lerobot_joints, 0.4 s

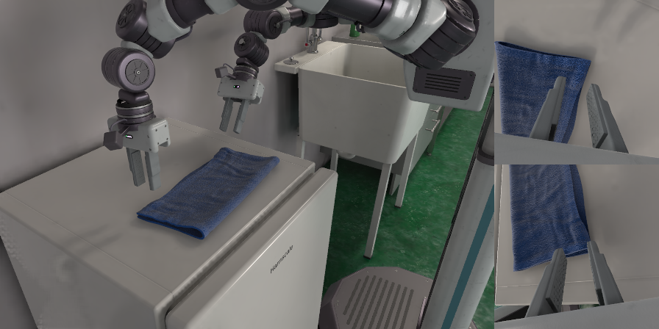R joints 86 -6 -93 70 -48 11 -101, 495 261 910, -8 64 -76, 100 3 -9, 30. L joints -55 135 13 70 -53 37 20, 490 562 916, -8 5 -100, 100 1 -8, 30. Torso joints 686. Camera -1 1021 1335, 44 -75 -50, -86 -50 0
{"right_j1.pos": 85.9, "right_j2.pos": -5.8, "right_j3.pos": -92.6, "right_j4.pos": 70.5, "right_j5.pos": -48.3, "right_j6.pos": 11.0, "right_j7.pos": -101.0, "right_grip.pos": 28, "left_j1.pos": -55.4, "left_j2.pos": 134.7, "left_j3.pos": 12.5, "left_j4.pos": 70.2, "left_j5.pos": -53.3, "left_j6.pos": 36.8, "left_j7.pos": 19.8, "left_grip.pos": 29, "t1.pos": 685.6}

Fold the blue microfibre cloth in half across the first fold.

{"right_j1.pos": 90.5, "right_j2.pos": 0.2, "right_j3.pos": -90.1, "right_j4.pos": 84.1, "right_j5.pos": -54.9, "right_j6.pos": 8.0, "right_j7.pos": -93.4, "right_grip.pos": 28, "left_j1.pos": -48.5, "left_j2.pos": 135.7, "left_j3.pos": 12.8, "left_j4.pos": 87.0, "left_j5.pos": -51.4, "left_j6.pos": 29.4, "left_j7.pos": 13.0, "left_grip.pos": 39, "t1.pos": 685.7}
